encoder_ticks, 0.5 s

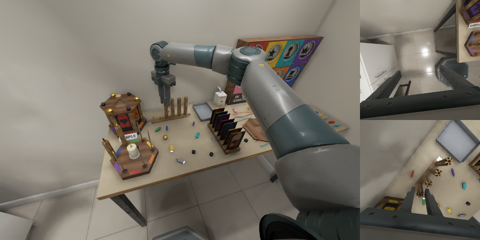R joints 100 18 -97 69 -80 89 -71, 728 -106 122, 0 0 -100, -86 -51 0, 32. L joints -7 118 19 101 119 -94 18, 458 536 295, 0 0 -100, 0 -100 0, 128. Torso joints 596. Base. Head -16 42. Camera 135 -21 528, 71 -21 -67, -27 -96 0
3187,2257,940,2830,1142,3066,1242,32,1968,3391,2260,3195,3405,978,2257,128,596,0,0,2048,1866,2526

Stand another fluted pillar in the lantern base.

3186,2256,939,2830,1141,3066,1242,0,1968,3391,2260,3195,3405,978,2257,128,596,0,0,2048,1867,2526
